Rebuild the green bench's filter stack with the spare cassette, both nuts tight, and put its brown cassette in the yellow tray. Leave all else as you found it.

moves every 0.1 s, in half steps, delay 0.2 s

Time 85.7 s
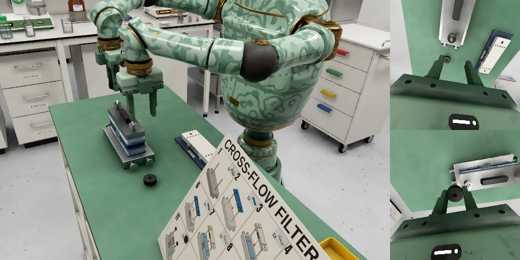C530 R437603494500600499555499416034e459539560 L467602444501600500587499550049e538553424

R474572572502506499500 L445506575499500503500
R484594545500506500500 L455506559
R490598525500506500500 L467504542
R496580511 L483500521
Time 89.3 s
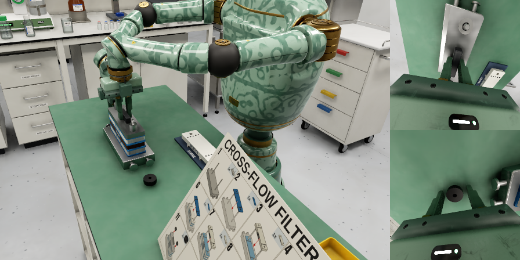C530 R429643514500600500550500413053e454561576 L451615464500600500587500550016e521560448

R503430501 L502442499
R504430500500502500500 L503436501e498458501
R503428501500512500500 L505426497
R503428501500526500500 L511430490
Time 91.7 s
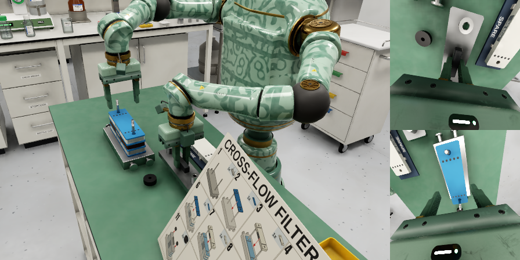C530 R450606466500600501413501451072e470546536 L496631426500600500587500550016e566569407

hold
R504498503 L503488501
hold
hold
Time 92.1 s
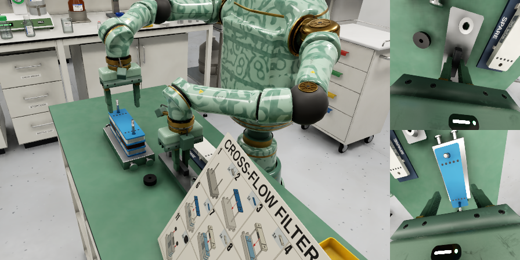C530 R451608465500600500413500450072e471548535 L496632426500600500587500550016e565571408

hold
hold
hold
R502496504 L502490504
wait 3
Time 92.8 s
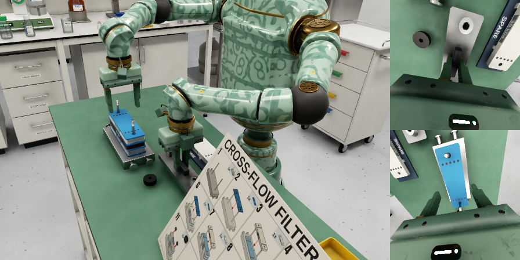C530 R451608465500600500413500450072e471548535 L496632426500600500587500550016e565571408

R501520502 L501504502
R501544502500502500500 L502516504
R501556502 L502520504
R502552504 L499510503
R502546504 L501504502
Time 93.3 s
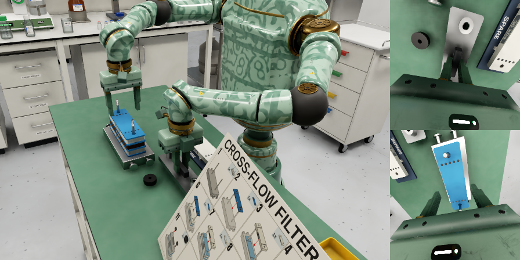C530 R451612465500600500413500451072e471550535 L496635426500600500587500550016e565572408

R502544504 L502500504
R501538502 L504496503
R501534502 L501500502500500500529
R501520502
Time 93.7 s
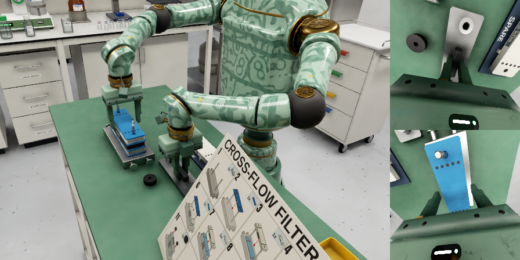C530 R451623466500600500413500451072e471556534 L496638426500600500587500550016e565574409

hold
R500500500
R500500500500500500460
R501498502500500500460
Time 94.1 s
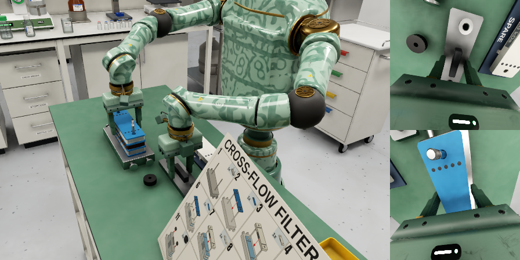C530 R451628466500600500413500451072e472559534 L496638427500600500587500550045e565574409

R501498502500500500460
R501498502500500500490
R500498500500500500490
R500498500500500500490
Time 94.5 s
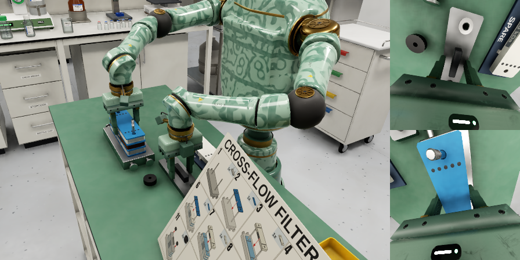C530 R451628466500600500413500451058e472560534 L496639427500600500587500550045e565574409

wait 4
R500498500 L502500499
hold
hold
R502498499
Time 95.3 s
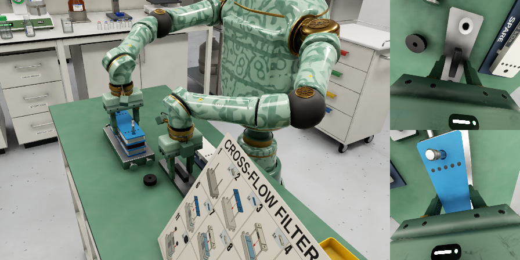C530 R450628466500600500413500451058e472560534 L496639427500600500587500550045e565574409

hold
R502494499 L500494500
R502478499 L500476500
R501460502 L500456500
R501448502 L501444502
R501446502 L501438502
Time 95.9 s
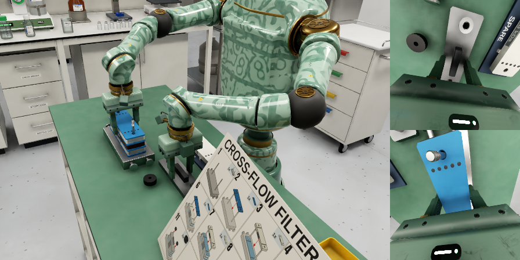C530 R450627465500600500413500451058e472559534 L496637426500600500587500550045e565573408

R502446499 L502438499
R500444500 L502436499
R501446502 L502438499
R500448504 L500438500
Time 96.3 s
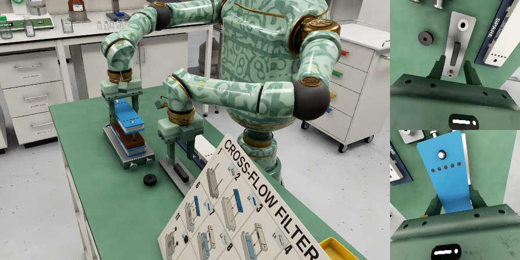C530 R450617465500600500413500451058e471553535 L496625426500600500587500550045e565567407

R494452520 L501438502
R485458543 L501438502
R473476570e455482572 L501446502
R466490587500500500500e450494590 L495458504500500500504
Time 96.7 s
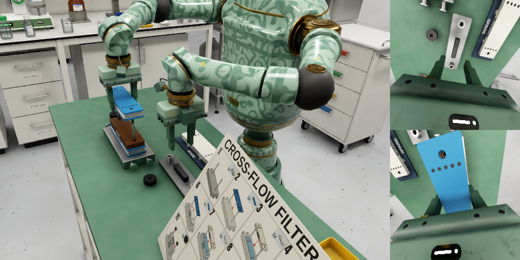C530 R450606467500600500413500451058e470546536 L496612426500600500587500550045e565560406

R463498595 L480474518
R461498596 L459490535500500500505
R461498596 L436498552
R462498598 L424500565500500500505
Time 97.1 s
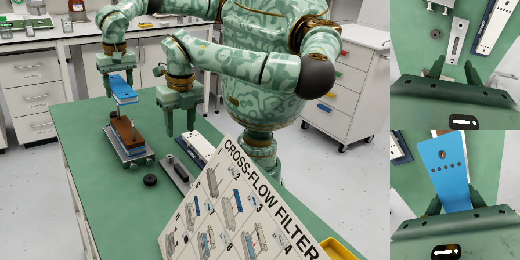C530 R443603483499600499413499451058e461544554 L494603428500600500587500550049e563555407

R463498595 L420500569
R462498593 L420500569498500501505
R466498587 L420498569
R469498579 L418498570499500503506
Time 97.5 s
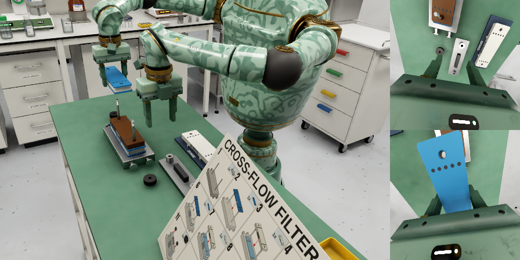C530 R435603502500600500413500451058e455542572 L479603440500600501587499550059e547554416

R476498562 L419498567
R482498546 L421502566
R491498524 L432520558
L450538548
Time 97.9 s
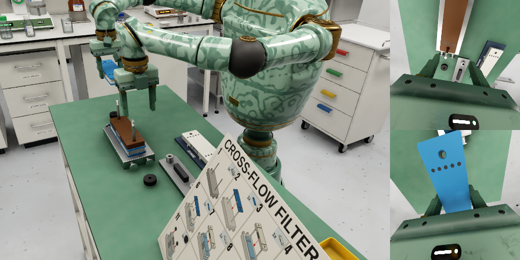C530 R429603518500600500413500451058e455542586 L463603454501600500587499550070e531553431

L470544530
L487536515499500503503
L496522506
hold
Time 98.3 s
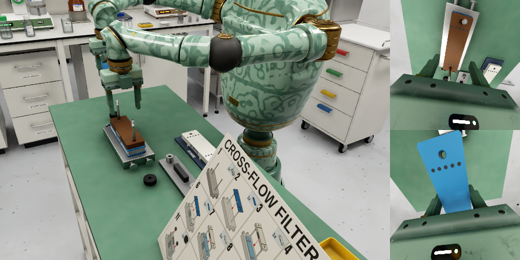C530 R427604521500600500413500451058e455542588 L451609464501600500587499550070e522557447

hold
hold
hold
L502516499
L503534501
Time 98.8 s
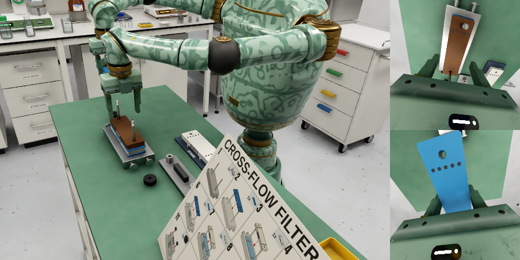C530 R427603521500600500413500451058e455542588 L451612464500600500587500550073e521559448

L501542502
L500542500
L501538502
L501534502
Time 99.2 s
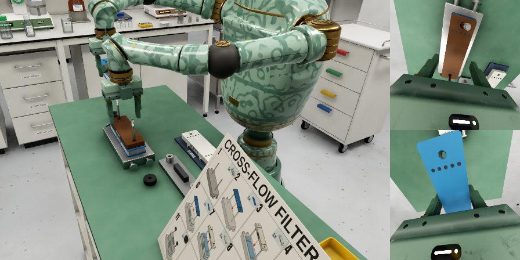C530 R427603521500600500413500451058e455542588 L451618464500600500587500550073e521562448

L503530501
L503524501
L502514499
hold
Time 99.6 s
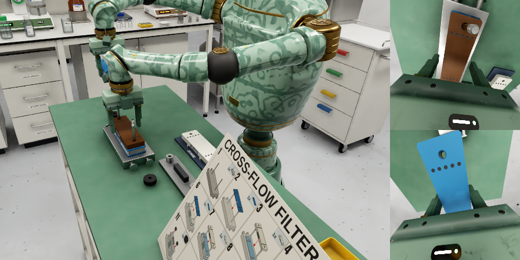C530 R427603521500600500413500451058e455542588 L451626464500600500587500550073e521566449

hold
L501498502502500499460
L501498502502500499460
L501498502500500500460
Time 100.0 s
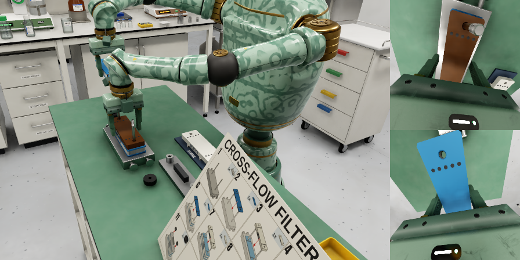C530 R427603521500600500413500451058e455542588 L451628464500600499587500550073e521567449

L501498502500500500490
L502498499500500500490
L502498499500500500490
hold
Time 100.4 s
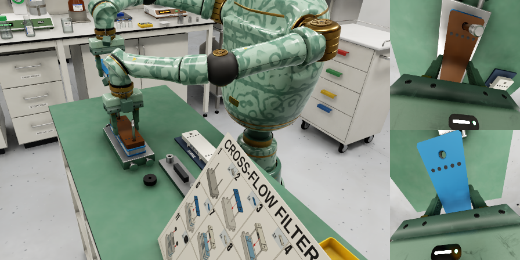C530 R427603521500600500413500451058e455542588 L451627464500600500587500550056e521567450

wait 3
L501476502
L501454502
L502442499
L502440499
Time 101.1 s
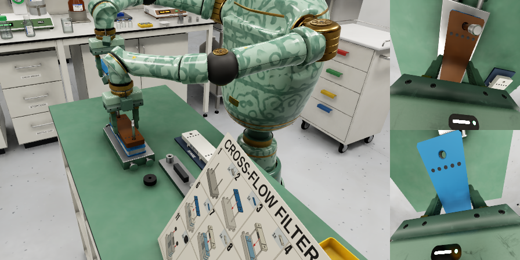C530 R427604521500600500413500451058e455542588 L451625464500600500587500550056e521567449

L502440499
L500438500
L502438499
L507442497
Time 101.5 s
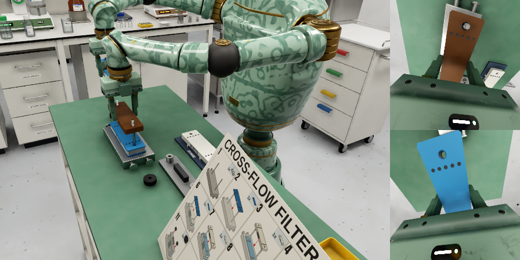C530 R427603521500600500413500451058e455542588 L451613464500600500587500550056e521560448

L540456486e528470447
L579472470
L612488456
L627498451
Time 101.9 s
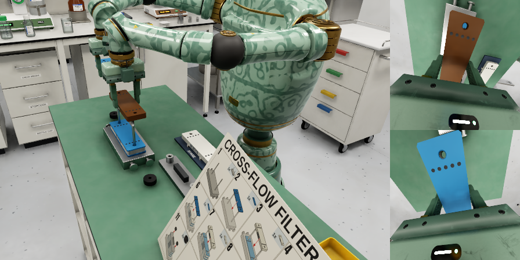C530 R427604522500600500413500451058e455542588 L455602463499600500587501550056e523554444

L630504452
L631506454
L632506451
L632506451
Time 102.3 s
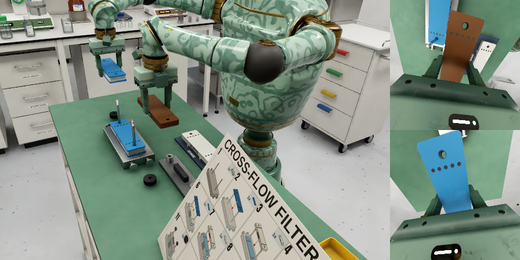C530 R427603521500600500413500451058e455542588 L480602453499600500587501550056e541553421

L628504448
L626506445
L623508437
L617508429
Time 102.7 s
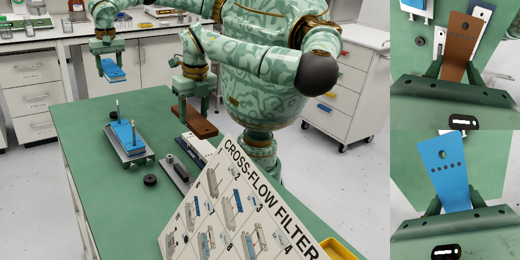C530 R427603521500600500413500451058e455542588 L507603442499600500587501550056e565553406

L609508422
L605510413
L599514405
L592514399
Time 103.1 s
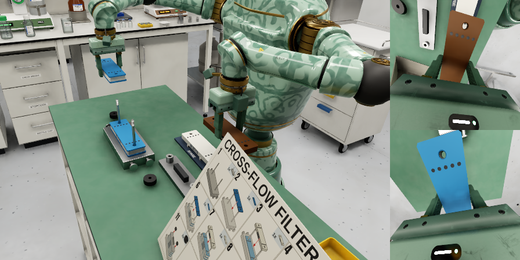C530 R427603521500600500413500451058e455542588 L530605427499600500587501550056e594555401

L582514393499498498500
L575514387
L571514384
L571516383
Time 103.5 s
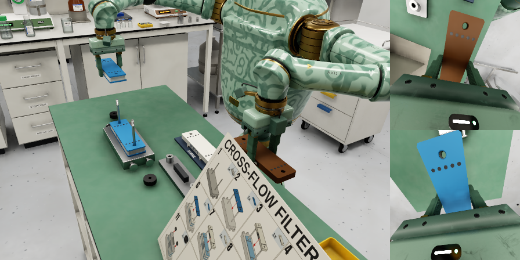C530 R427603521500600500413500451058e455542588 L548608406500600501586500550056e618556406

L570516381
L570516381499498498500
L570514381
L570514381
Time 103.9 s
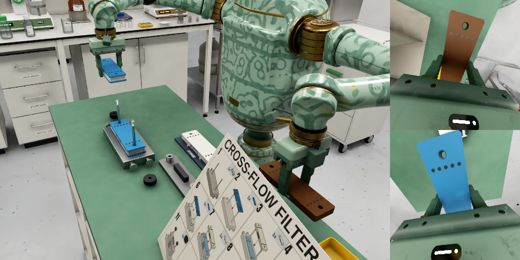C530 R427603521500600500413500451058e455542588 L562612382500600501586500550056e628555410

L569514383
L569518383
L560530397497498499500
L549544413
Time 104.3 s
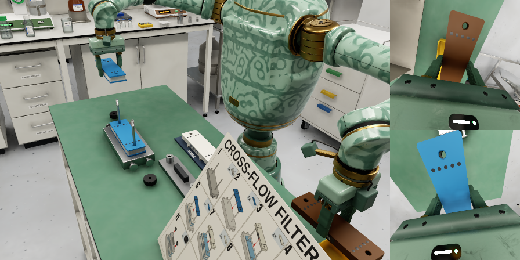C530 R427603521500600500413500451058e455542588 L576615357500600501586500551056e627556409

L534546437
L521538459
L510520480
hold
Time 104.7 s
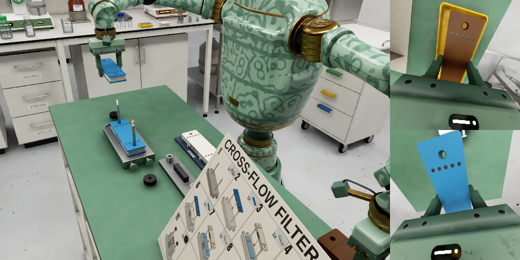C530 R427603521500600500413500451058e455542588 L585623341500600501585500552056e618559406

hold
hold
hold
L503516501
L504532500501500502500
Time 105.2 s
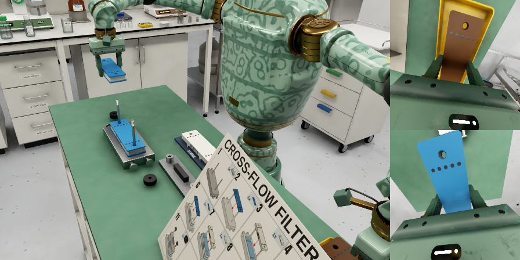C530 R427603521500600500413500451058e455542588 L586625340500600500585500552056e616560405

L504536500
L502532499
L503530501
L503528501
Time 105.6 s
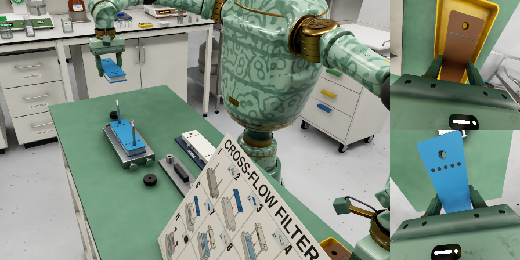C530 R427603521500600500413500451058e455542588 L586631339500600500585500552056e614561405

L501524502
L501522502
L501520502
L501514502
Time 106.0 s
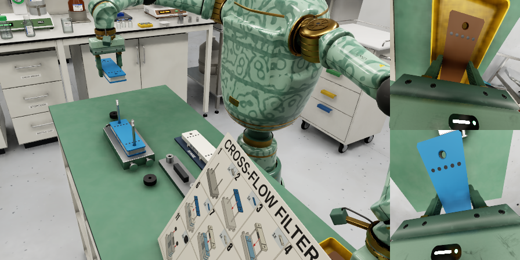C530 R427603521500600500413500451058e455542588 L587637339500600500585500552056e613563404

L501508502
L503504501502500499515
L503504501502500499507
hold
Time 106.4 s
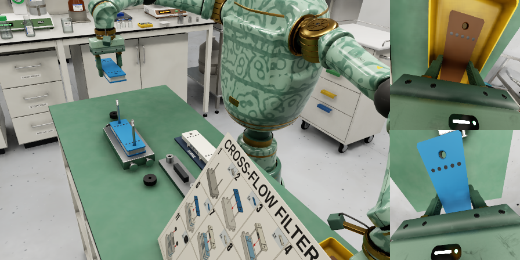C530 R427603521500600500413500451058e455542588 L586640339499600499585501552056e612565404

hold
hold
L500498500
hold
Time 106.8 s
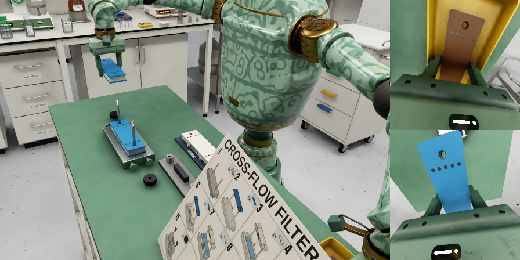C530 R427603521500600500413500451058e455542588 L587640339500600500585500552063e612565404

hold
hold
L500470500
L499442503
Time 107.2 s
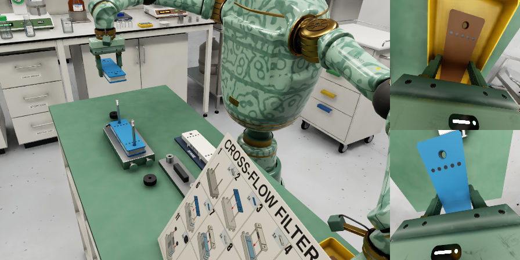C530 R427603521500600500413500451058e455542588 L587640339500600500585500552063e611565404

L494424516
L483424535
L465446567
L448474595
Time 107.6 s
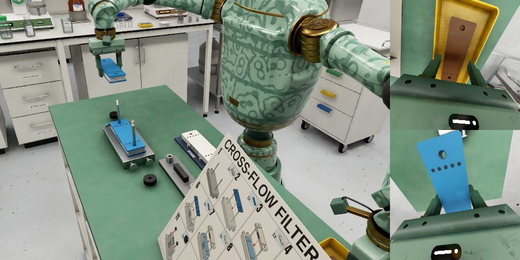C530 R427603521500600500413500451058e455542588 L585629341500600500585500552063e616561405

L440494612
L437498616
L439498615
L439498615
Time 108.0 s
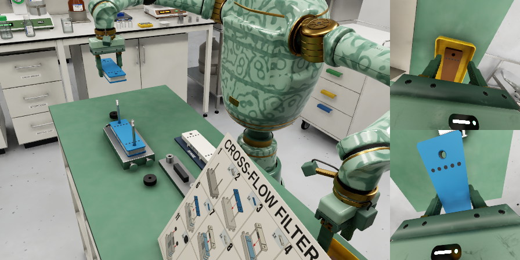C530 R427603521500600500413500451058e455542588 L575624360500600499585500552063e626557409

L438498616
L437500614
L436500612501500502500
L436500612501502502503
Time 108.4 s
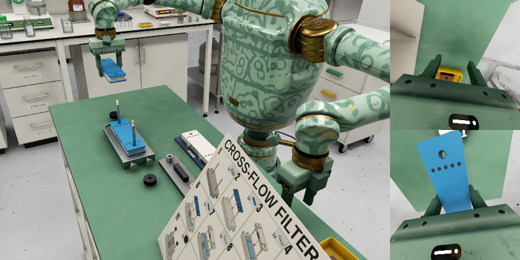C530 R427603521500600500413500451058e455542588 L562623384500600500585500552063e628556410

L434502613
L433502611e433518476
L430504610
L429502607
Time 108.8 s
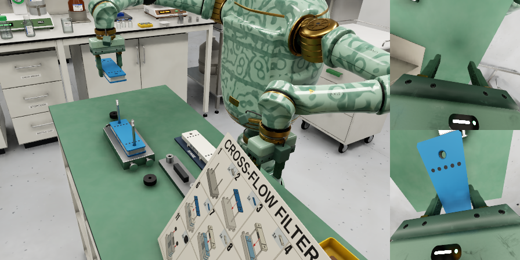C530 R427603521500600500413500451058e455542588 L548624406500600499586501551066e621559407

L430504608502502499500
L429504607500502500504
L428504605501502502500
L428504605501502502505
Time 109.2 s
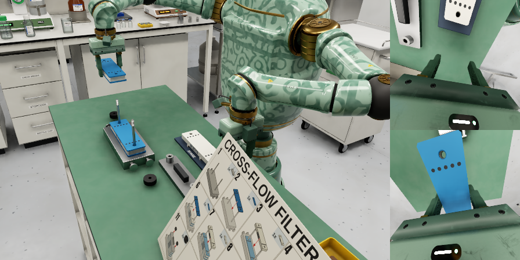C530 R427603521500600500413500451058e455542588 L533624429501600500586500551066e602563402

L430504604e373508518
L433506598501502502500
L448516578
L464528555
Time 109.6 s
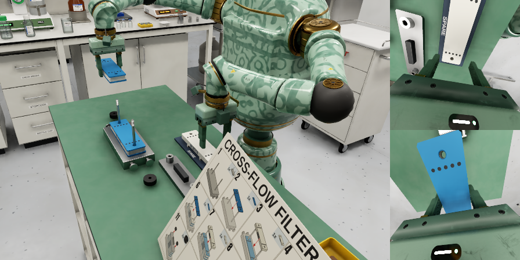C530 R427603521500600500413500451058e455542588 L518626450500600499587500550071e576567404

L484534527
L497534508
L502522499
hold
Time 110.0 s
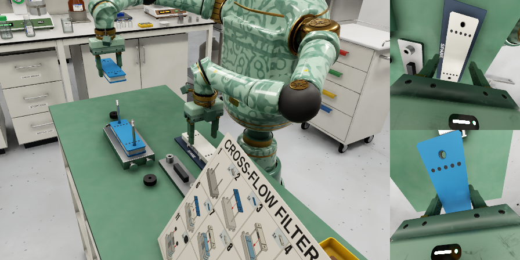C530 R427603521500600500413500451058e455542588 L511631460500600499587500549071e562571409

hold
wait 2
L500502500
L498506501
L498510501
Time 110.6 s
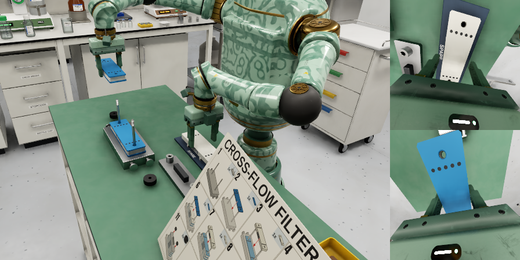C530 R427603521500600500413500451058e455542588 L511633459500600500587500549071e563572409

L500510500
L500510500
L500510500
L501510502
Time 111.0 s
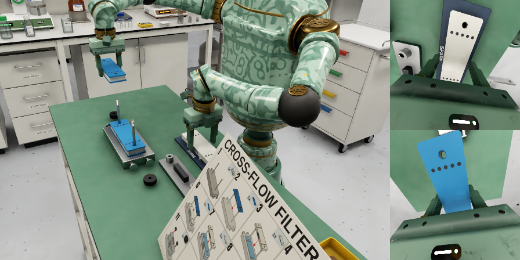C530 R427603521500600500413500451058e455542588 L511636459500600500587500549071e562574410

L503508501
hold
hold
L500498500500500500460
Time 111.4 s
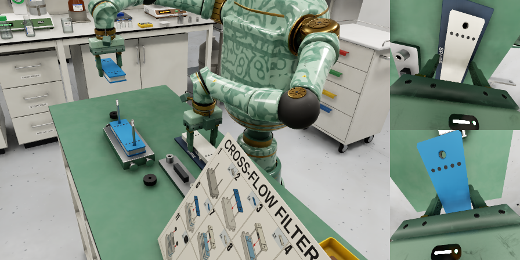C530 R427603521500600500413500451058e455542588 L511638460500600500587500549071e563575410

L500498500500500500460
L500498500500500500460
L502498499500500500490
L503498501500500500490
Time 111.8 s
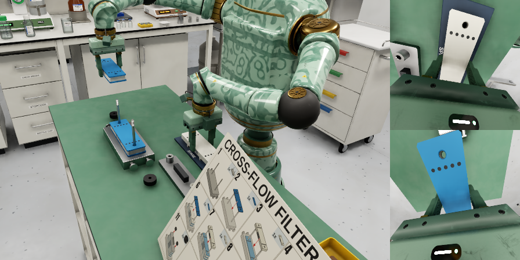C530 R427603521500600500413500451058e455542588 L511638459500600500587500549056e563575410

L501498502500500500490
hold
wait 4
L502474499
L497448499
